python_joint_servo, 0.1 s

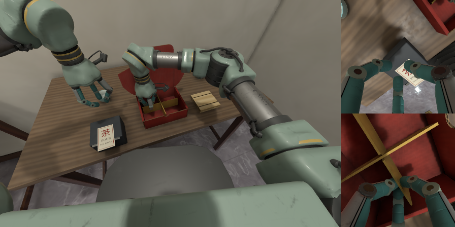R joints 91 1 -91 80 -127 114 85, 491 62 53, -2 -6 -100, -72 69 -3, 0, tips 0 -5 146, 8 6 147, -6 4 146. L joints 105 48 -84 116 -118 126 -64, 421 225 182, 0 0 -100, 0 -100 0, 23, tips 0 20 147, 17 -10 146, -17 -10 146. Torso joints 265. Base. Camera 101 -5 492, 60 -5 -80, -9 -100 0
right.servo_j([1.581, 0.018, -1.581, 1.390, -2.209, 1.981, 1.481])
right.gripper.move(0.000)
right.move_thumb(0.000, -0.005, 0.146)
right.move_index(0.008, 0.006, 0.147)
right.move_middle(-0.006, 0.004, 0.146)
left.servo_j([1.825, 0.844, -1.458, 2.032, -2.058, 2.194, -1.118])
left.gripper.move(0.023)
left.move_thumb(0.000, 0.020, 0.147)
left.move_index(0.017, -0.010, 0.146)
left.move_middle(-0.017, -0.010, 0.146)
torso.move(0.265)
base.move(0.000, 0.000, 0.000)

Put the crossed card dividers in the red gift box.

right.servo_j([1.573, 0.018, -1.584, 1.390, -2.213, 1.974, 1.485])
right.move_thumb(0.000, -0.001, 0.144)
right.move_index(0.001, 0.002, 0.144)
right.move_middle(0.000, 0.001, 0.143)
left.move_index(0.017, -0.010, 0.147)
left.move_middle(-0.017, -0.010, 0.147)
